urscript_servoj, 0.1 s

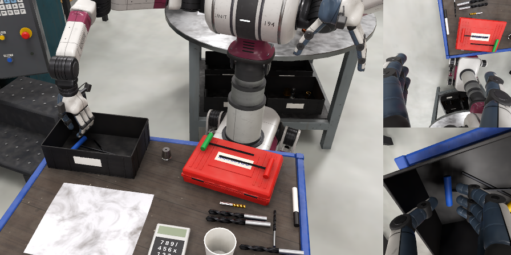R joints 106 53 57 75 -78 -70 -72, 588 -452 80, -1 -4 -100, 1 100 -4, 31, tips 0 -25 145, 23 23 146, 0 24 147, -23 24 147. L joints 146 46 66 89 124 105 -50, 490 292 455, 0 0 -100, 0 -100 0, 126, tips 0 76 145, 23 -74 147, 0 -74 147, -23 -74 147. Torso joints 213. Camera 1378 298 887, -72 -30 -62, -38 93 0
servoj([1.8542, 0.9324, 0.9903, 1.3036, -1.3662, -1.2200, -1.2534]) # right
rq_move(192) # right
set_thumb([0.000, -0.025, 0.145]) # right
set_index([0.023, 0.023, 0.146]) # right
set_middle([0.000, 0.024, 0.147]) # right
set_ring([-0.023, 0.024, 0.147]) # right
servoj([2.5502, 0.7966, 1.1515, 1.5503, 2.1648, 1.8389, -0.8670]) # left
rq_move(0) # left
set_thumb([0.000, 0.076, 0.145]) # left
set_index([0.023, -0.074, 0.147]) # left
set_middle([0.000, -0.074, 0.147]) # left
set_ring([-0.023, -0.074, 0.147]) # left
set_torso([0.213])

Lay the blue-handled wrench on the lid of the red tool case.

servoj([1.8236, 0.9219, 0.9774, 1.2925, -1.3691, -1.1766, -1.2519]) # right
set_middle([0.000, 0.023, 0.147]) # right
set_ring([-0.023, 0.023, 0.147]) # right
